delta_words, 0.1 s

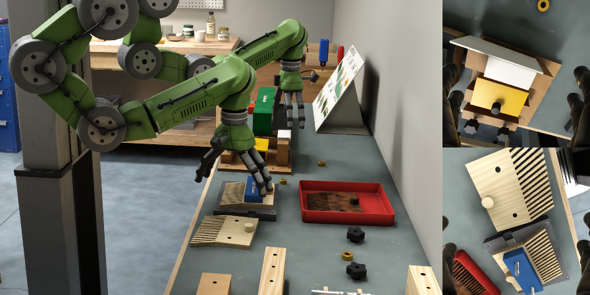R 33 507 1232, 0 100 1, -87 0 49, 126, tips 18 -83 141, 18 83 141, -18 83 142, -18 -83 142. L 210 475 1688, 0 100 0, 20 0 -98, 126, tips 18 74 147, 18 -74 147, -18 -74 147, -18 74 147. Base. Camera 620, 0 32 95, 100 -1 0

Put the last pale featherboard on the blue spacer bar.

R left 11 down 20 near 25 ccw 15t500501501i500500500m500500500r500500500 L right 0 B500500500
